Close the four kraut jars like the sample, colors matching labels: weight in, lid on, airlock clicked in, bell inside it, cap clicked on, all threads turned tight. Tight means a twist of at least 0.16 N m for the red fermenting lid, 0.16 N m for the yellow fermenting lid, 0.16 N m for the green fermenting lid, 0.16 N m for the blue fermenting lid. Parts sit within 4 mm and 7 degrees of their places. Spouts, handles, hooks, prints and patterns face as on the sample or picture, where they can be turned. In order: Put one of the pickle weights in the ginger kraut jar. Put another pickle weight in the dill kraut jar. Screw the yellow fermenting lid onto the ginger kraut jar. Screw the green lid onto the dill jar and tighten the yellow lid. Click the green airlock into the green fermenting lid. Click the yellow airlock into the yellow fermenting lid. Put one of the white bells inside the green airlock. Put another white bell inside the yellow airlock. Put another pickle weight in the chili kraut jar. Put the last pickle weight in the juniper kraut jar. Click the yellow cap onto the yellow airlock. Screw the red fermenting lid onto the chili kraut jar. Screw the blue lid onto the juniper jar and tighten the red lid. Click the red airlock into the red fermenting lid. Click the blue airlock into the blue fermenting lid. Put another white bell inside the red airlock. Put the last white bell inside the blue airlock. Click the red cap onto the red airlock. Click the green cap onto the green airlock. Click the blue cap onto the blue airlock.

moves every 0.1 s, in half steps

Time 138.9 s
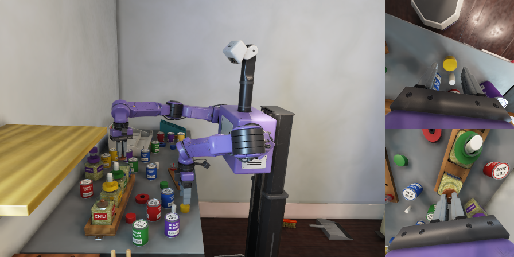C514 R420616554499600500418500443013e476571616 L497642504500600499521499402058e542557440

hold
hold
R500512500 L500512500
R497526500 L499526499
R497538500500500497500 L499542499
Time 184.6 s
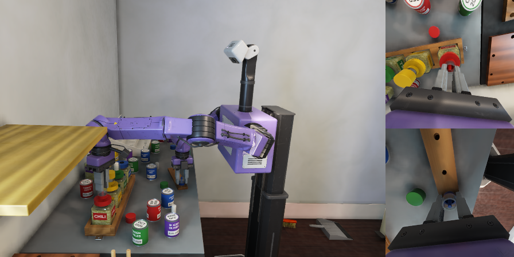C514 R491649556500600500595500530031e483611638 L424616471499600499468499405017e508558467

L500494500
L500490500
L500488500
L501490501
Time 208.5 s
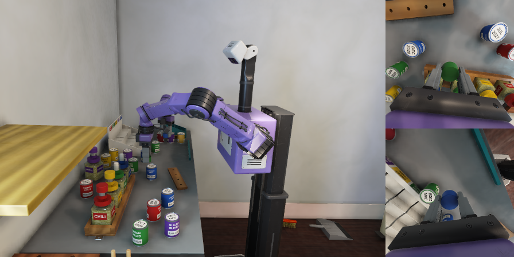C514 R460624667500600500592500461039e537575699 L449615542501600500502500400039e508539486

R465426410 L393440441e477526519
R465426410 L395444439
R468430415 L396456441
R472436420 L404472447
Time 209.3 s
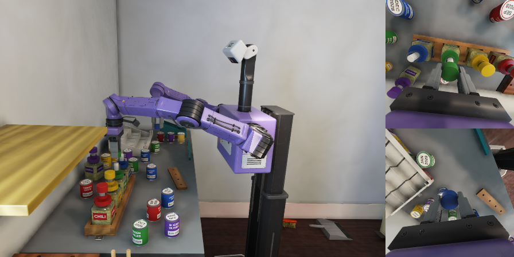C514 R450604643500600500592500461039e512579691 L421606526501600500501500400039e499551495

R500496497
hold
hold
hold
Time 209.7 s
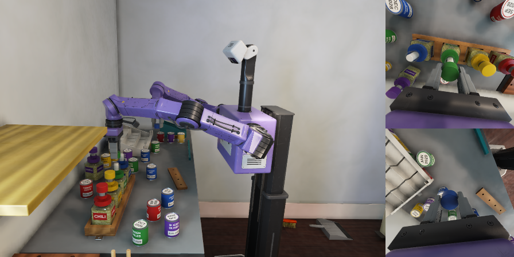C514 R450603643500600500592500461039e512579691 L421607526500600500502500400039e499551496

R500500500 L503516500
L504530499
L503544500
L501548499
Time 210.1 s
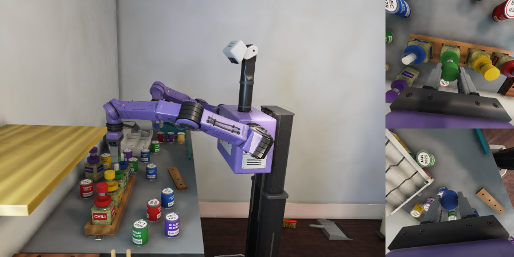C514 R450603643500600500592500461039e512579691 L422612526500600500502500400039e499552494

L501544501
L500538500
L501532501
L501528499
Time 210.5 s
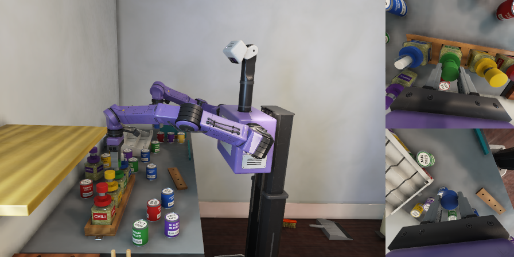C514 R451603643500600500592500461039e512579691 L422616526500600500502500400039e499553494

L501530499
L500528500
L500514500
L501498499
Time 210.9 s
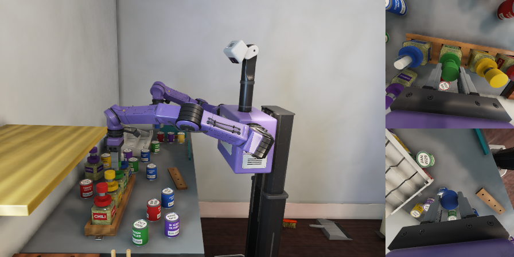C514 R451603643500600500592500461039e512579691 L421617526499600500502500400039e499553494

L501496499
hold
hold
L503496500
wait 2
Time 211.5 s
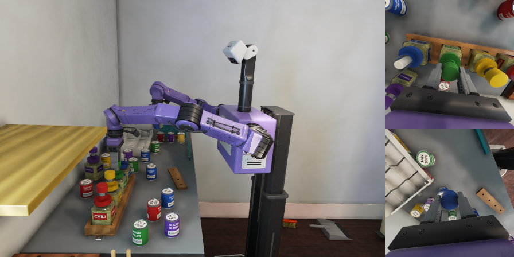C514 R450604643500600500592500461039e512579691 L421617526500600500502500400039e499553494

L501498499499500499510
L501500499499500499511
L501502499
R500500497 L500502500
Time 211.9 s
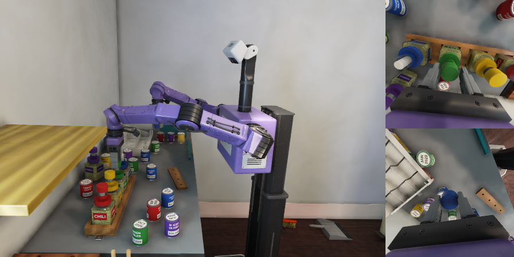C514 R450603643500600500592500461039e512579691 L422617526500600500502500400050e499553494

R494500484 L500490500
R487502466500498500500 L501474501e503496497
R480502437 L503456500
R472502411500496500500 L503446494
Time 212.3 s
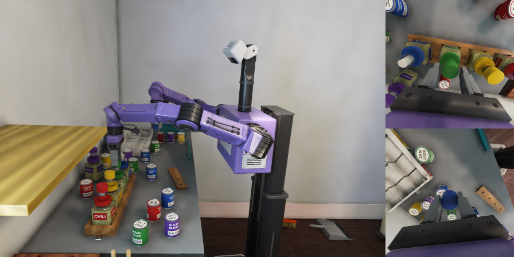C514 R448604638500600500592500462039e508580688 L422613526500600500502499400050e499552494

R464502391500494500500 L512446481
R461502381500494500500 L525454463
R459502377500492500500 L542468439
R461502375499492501500 L555480421
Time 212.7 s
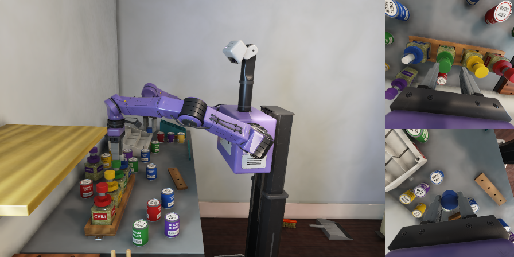C514 R442604619501600500594499465039e494580677 L425605521500600499502499400050e503547489

R461502375500492503500 L563492409e556472402
R461504375500492503500 L564498408
R459504374499492501500 L560500414501500499500
R458504375499492501500 L554500426
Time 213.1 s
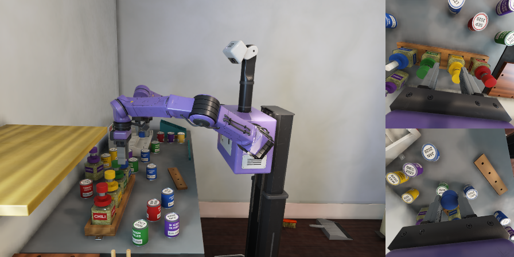C514 R435605598501600500595499469039e482579660 L435604506500600500502500400050e512542473

R458504375499492501500 L542500442
R459502377499492501500 L530500459
R459504377499492501500 L516500477
R458504378499492501500
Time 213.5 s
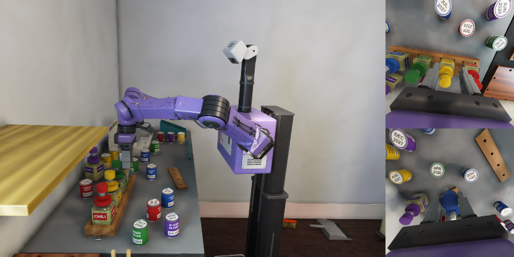C514 R428605577501600500597499474039e476577640 L441604498500600500502500400050e518541465

R461504381
R464504391500496503500
R471502413500496503500
R480502437 L503500500
